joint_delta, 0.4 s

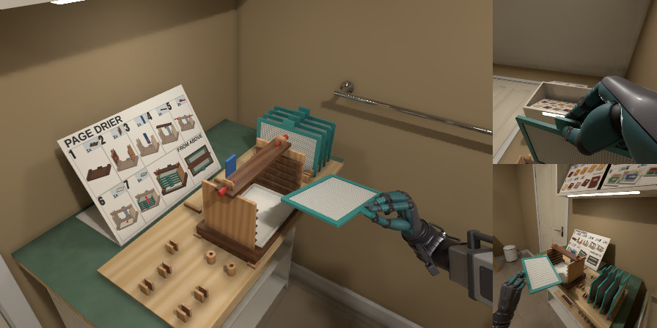R joints 38 58 44 -47 104 65, 529 -141 170, 72 69 12, -4 -14 99, 1, tips 16 39 122, 24 55 121, 9 53 123, -8 29 64, -17 31 56. Torso joints 661. Base. Camera 351 481 695, 54 -61 -57, -74 -67 2

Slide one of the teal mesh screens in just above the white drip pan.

R466438535445548406499t499524488i498491497m497488494r500500499l501500502 B500500500
